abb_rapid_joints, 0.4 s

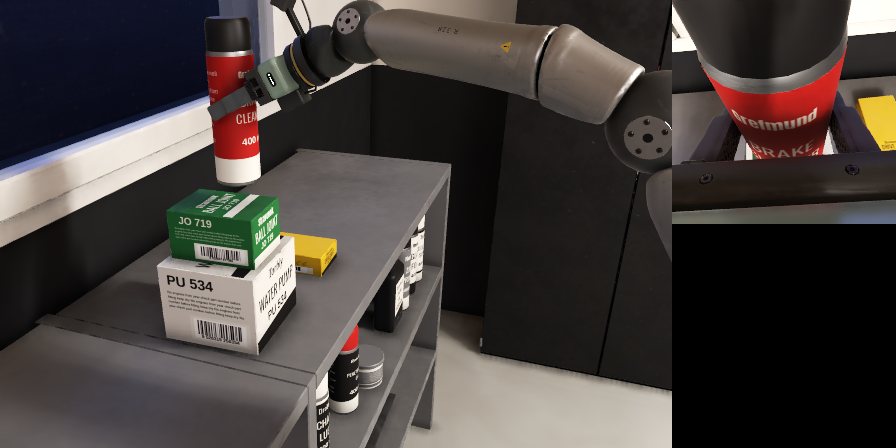R joints 3 23 -17 63 -147 -37 -30, 761 -121 691, 88 0 -48, 0 -100 0, 63. Torso joints 498. Camera 317 641 877, 32 -86 -39, -94 -35 0
MoveAbsJ [2.6,23.4,-16.6,63.1,-147.2,-36.9,-30.0], vmax, fine, tool0;
g_MoveTo 62.7;
Set_torso [497.9];

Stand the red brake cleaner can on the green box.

MoveAbsJ [0.2,27.0,-19.6,61.6,-143.5,-35.0,-31.6], vmax, fine, tool0;
g_MoveTo 56.8;
